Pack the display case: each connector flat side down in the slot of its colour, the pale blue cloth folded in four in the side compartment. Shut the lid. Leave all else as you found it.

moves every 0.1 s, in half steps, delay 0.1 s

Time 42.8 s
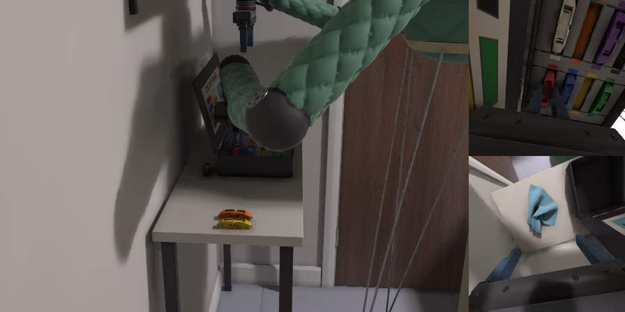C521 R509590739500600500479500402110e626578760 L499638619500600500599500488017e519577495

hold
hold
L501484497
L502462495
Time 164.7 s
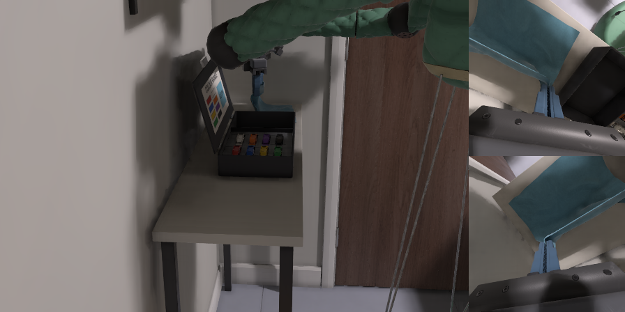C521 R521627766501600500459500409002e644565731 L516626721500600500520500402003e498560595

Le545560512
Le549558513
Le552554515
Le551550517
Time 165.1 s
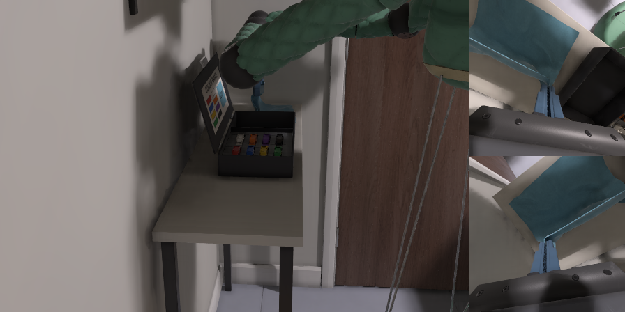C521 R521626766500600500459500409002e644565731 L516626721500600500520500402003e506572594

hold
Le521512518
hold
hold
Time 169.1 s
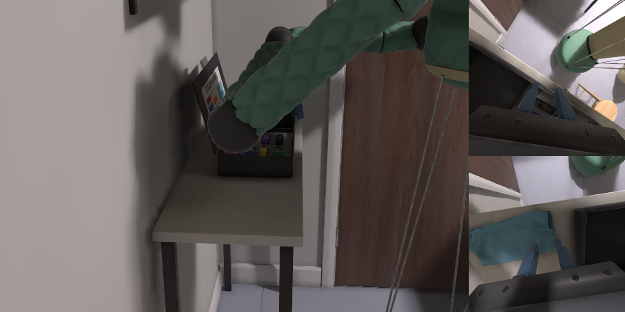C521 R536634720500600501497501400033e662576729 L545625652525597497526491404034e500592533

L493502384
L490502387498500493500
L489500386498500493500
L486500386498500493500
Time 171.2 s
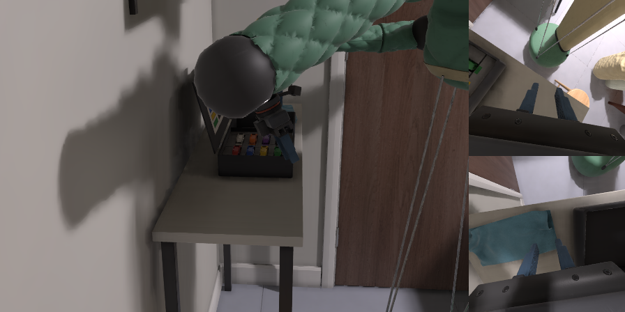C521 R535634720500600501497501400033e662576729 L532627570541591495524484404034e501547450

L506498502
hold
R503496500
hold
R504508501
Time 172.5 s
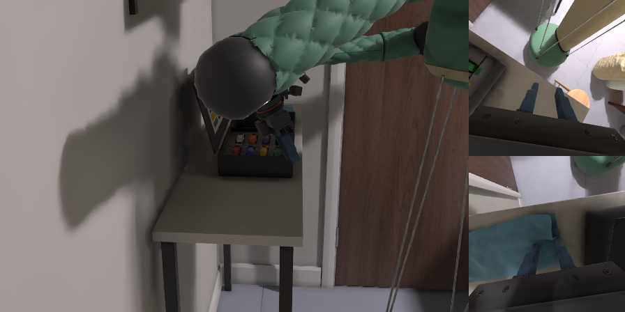C521 R537647721500600500497500400033e663581726 L533627570541591495524484404034e501548450

hold
R503504500500500500490
R503504500500500500490
R503502500500500500490
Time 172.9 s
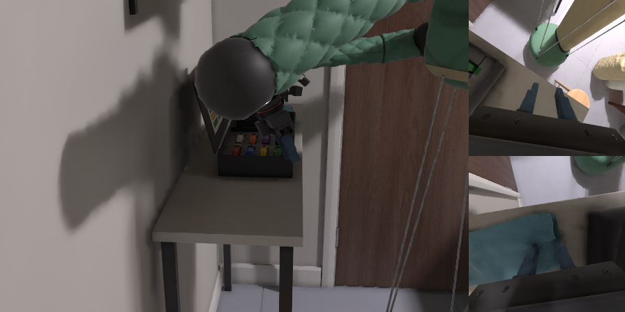C521 R537650721500600500497500400033e663582725 L533627570541591495524484404034e501548450

R503502500500500500490
R503502500500500500490
R503502500500500500490
R504502498500500500493
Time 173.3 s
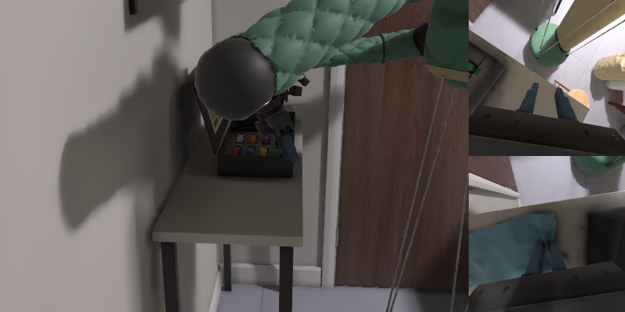C521 R536650721500600499497499400014e663582725 L533627570541591495524484404034e501548450

R504502498500500500493
R503502500500500500493
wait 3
R504502498500500500495
hold
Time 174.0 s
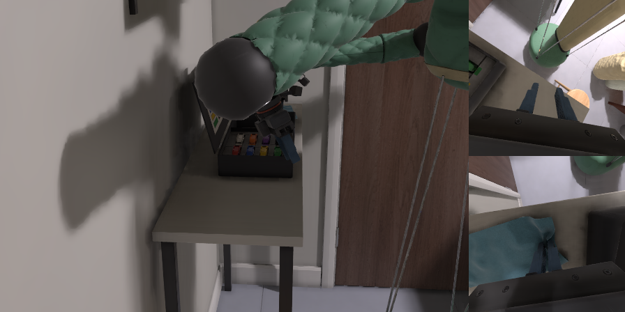C521 R536650721500600499497499400006e663582725 L533627570541591495524484404034e501548450

hold
hold
hold
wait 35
R503488503e489492504
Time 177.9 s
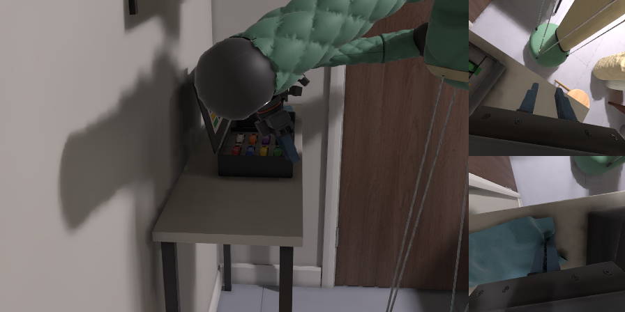C521 R537650721500600499497499400003e663582725 L533627570541591495524484404034e501548450

R505472507
R504458511
R504452511
R504454511
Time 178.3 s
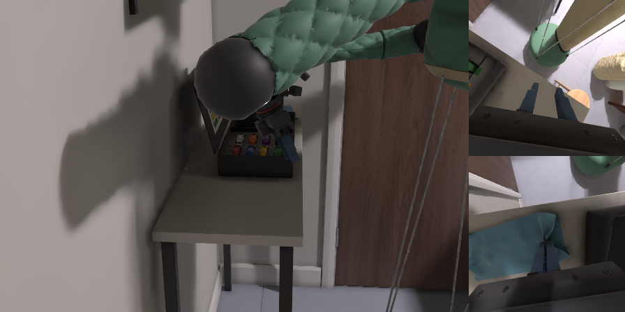C521 R537644723500600499497499400002e663579727 L533627570541591495524484404034e501548450

R504464508
R502478504
R503492500
hold
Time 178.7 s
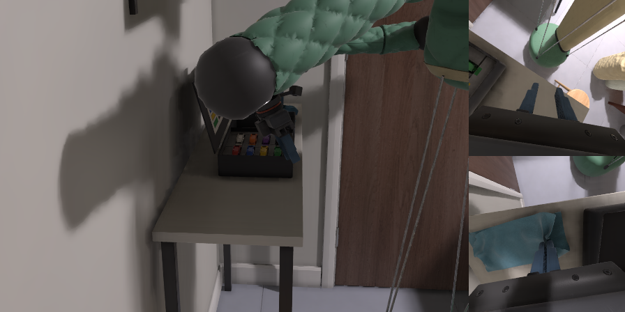C521 R537638724500600499497499400002e664577729 L533627570541591495524484404034e501548450

hold
R501520498
R501540498
R501552496
R501544498502502501531
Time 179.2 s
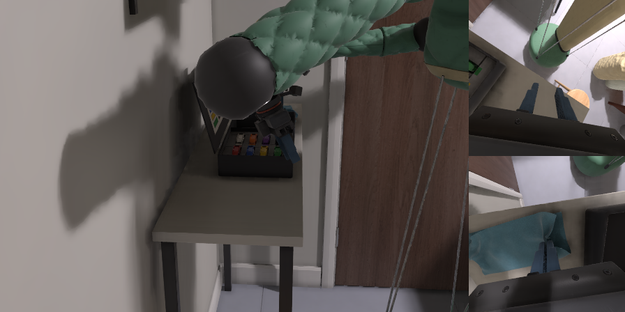C521 R537643724500600499497499400002e663578728 L533627570541591495524484404034e501548450

R503528497
R503508500
hold
R503494500
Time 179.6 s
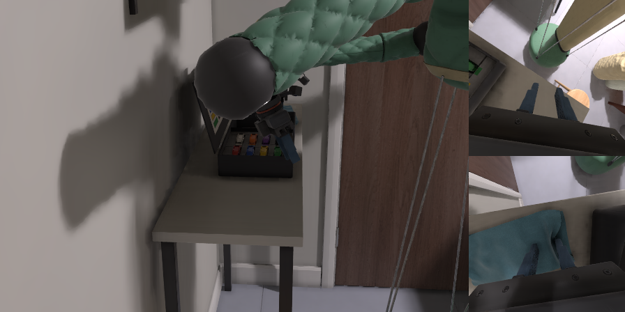C521 R537649723500600500496500400033e663581726 L533627570541591495524484404034e501548450

R502474494
R502456491
R501446490
R502452491e487482510
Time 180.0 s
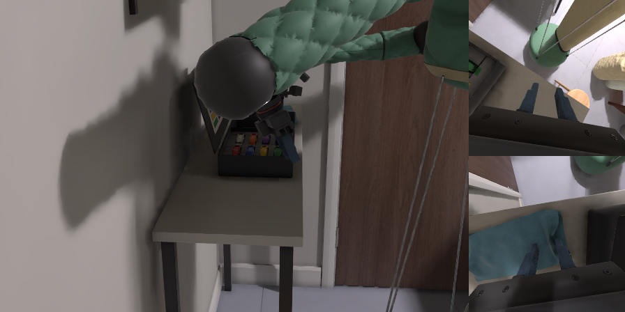C521 R536645722500600500496500400033e663580727 L533627570541591495524484404034e501548450

R502468494
R504486498
hold
hold
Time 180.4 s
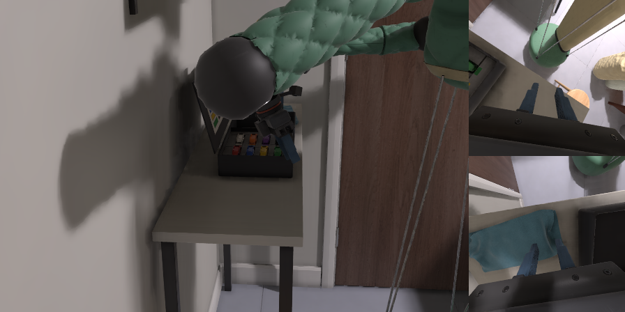C521 R536639721500600500496500400033e663577729 L533627570541591495524484404034e501548450

R501516493503494500504
R500534487506490500500
R503540487507490501500
R504536493506494500500
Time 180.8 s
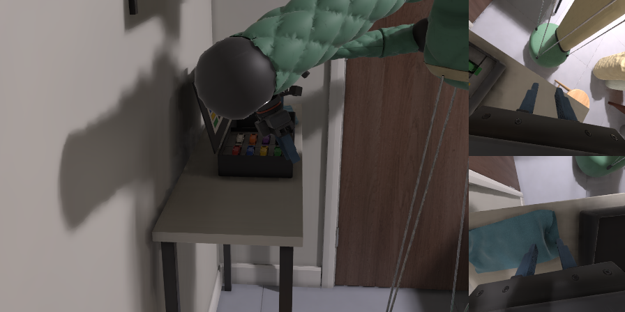C521 R536643720500600502501502400037e662578728 L533627570541591495524484404034e501548450

R503534497
R501528498500500500491
R503516500502500501500
R503504500502500501482
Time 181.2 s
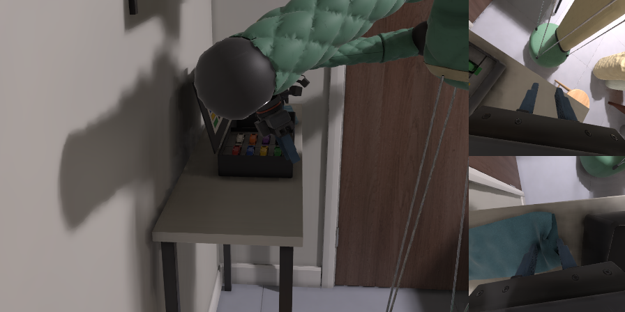C521 R536650719501600504503504400037e662581726 L533627570541591495524484404034e501548450

R503504500503500500500
R502504501504500501490
R502504501504500501500
R503502503506500500494
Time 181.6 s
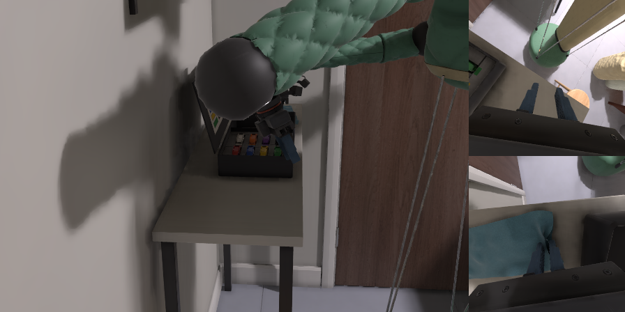C521 R536650719500600506503506400011e662581726 L533627570541591495524484404034e501548450

R504502501504500501494
hold
hold
R503504500
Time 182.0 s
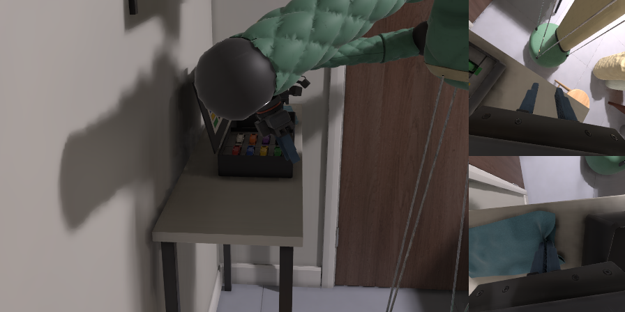C521 R536650719500600508503508400003e662581726 L533627570541591495524484404034e501548450

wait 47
R503488503498500499500
R502474507496500499500
R501458511492500501500
R504452511490500499500
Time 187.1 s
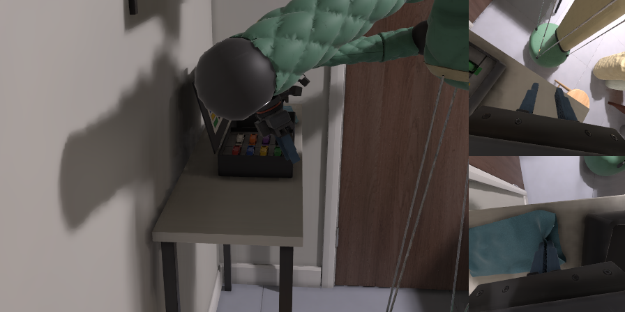C521 R536648720500600507503507400003e662580726 L533627570541591495524484404034e501548450

R504454511490500499500
R504464508493500499500
R502478504
hold
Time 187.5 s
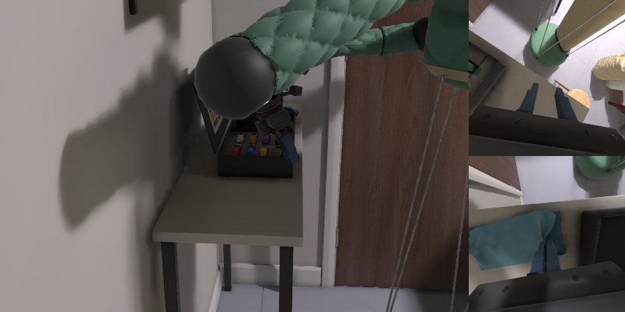C521 R536640722500600501503501400003e662577728 L533627570541591495524484404034e501548450

hold
R504498501499500502500
hold
hold
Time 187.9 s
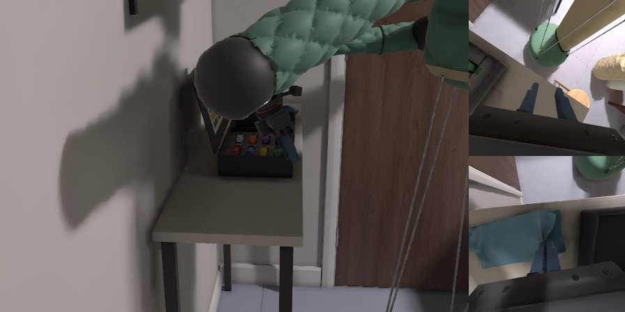C521 R536638722501600500503500400003e662577729 L533627570541591495524484404034e501548450

hold
hold
hold
R501520496
R502540491
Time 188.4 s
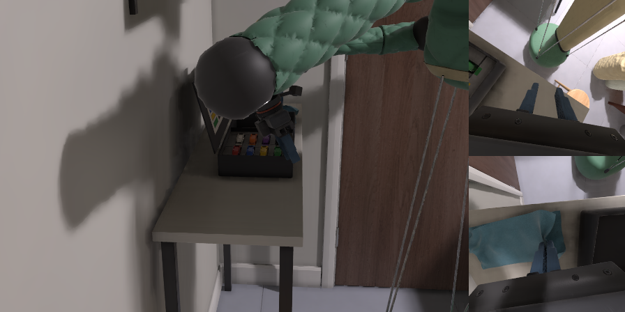C521 R536638722500600500503500400003e663577729 L533627570541591495524484404034e501548450

R503552487
R503544490502500501531
R504528493
Re488500498
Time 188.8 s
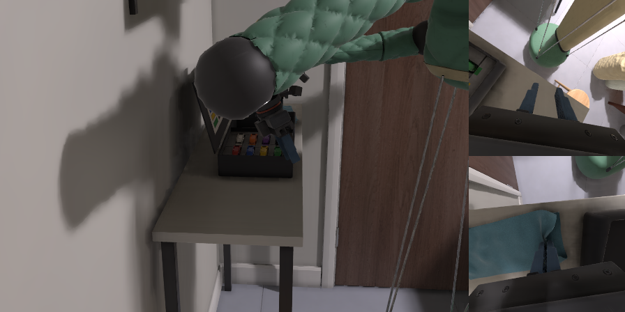C521 R536648720500600500503500400003e662581726 L533627570541591495524484404034e501548450

hold
R503494500
R502476501
R502454507500502500509
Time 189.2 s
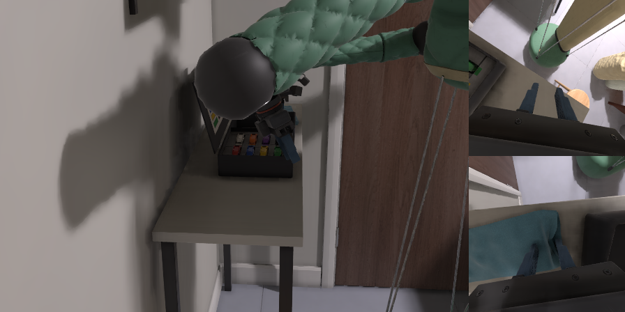C521 R536649720500600500503500400034e662580726 L533627570541591495524484404034e501548450

R503446534
R504454564500502500540
R502468588500504500540
R500482591500504500540
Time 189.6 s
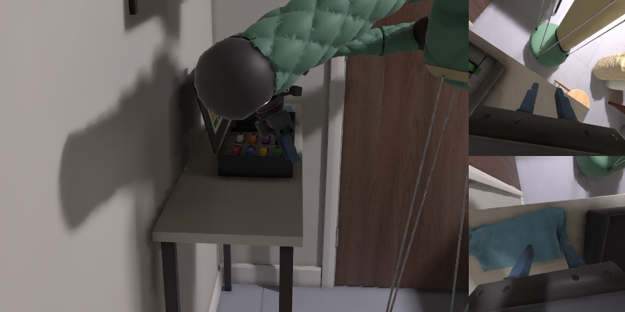C521 R536640726500600500502500400064e663576729 L533627570541591495524484404034e501548450

R501492577500504500527
R503494552
R502494528
hold
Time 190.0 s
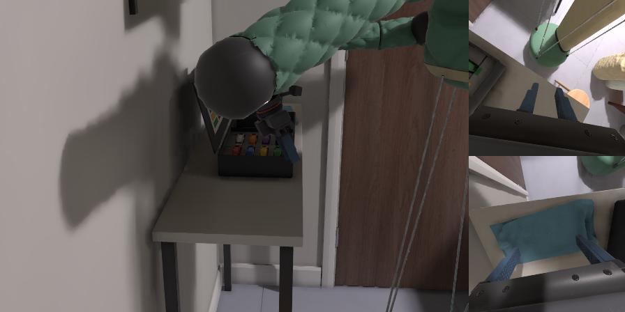C521 R536638742500600500499500400110e662573731 L533627570541591495524484404034e501548450

hold
R503498500
hold
hold
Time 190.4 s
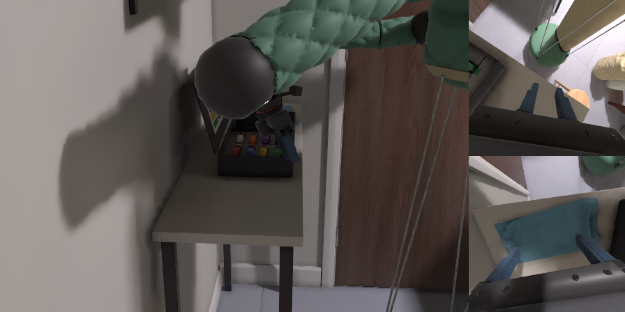C521 R536638743500600500499500400110e662573731 L533627570541591495524484404034e501548450

hold
hold
R503516497500498500500
R504536495500496500500
R504544495500496500500
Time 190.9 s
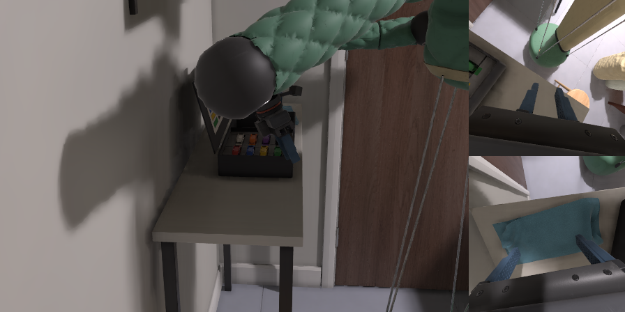C521 R536640743500600500500500400110e662573731 L533627570541591495524484404034e501548450

R501538498499496502500
R503534500e484508492
R504528498500498500500
R504516501502492501500
